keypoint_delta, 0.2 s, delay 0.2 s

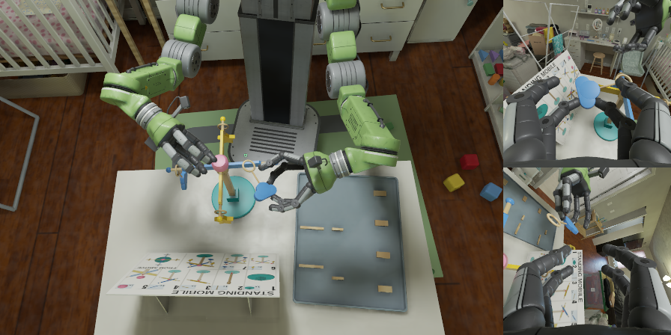R -158 767 346, 73 29 -62, -5 -88 -46, 45, tips 18 -31 146, 18 31 146, -18 31 146, -18 -31 146. L -7 826 307, -93 31 -20, -23 -5 97, 83, tips 19 50 147, 18 -49 147, -18 -18 146, -18 19 146. Base. Camera 1201, -6 91 40, 100 7 0

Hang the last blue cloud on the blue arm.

R513521434514510544558502589t500500500i500500500m500500500r500500500 L501500499500500507500500498t500500500i500499500m500510496r500489497 B500500500
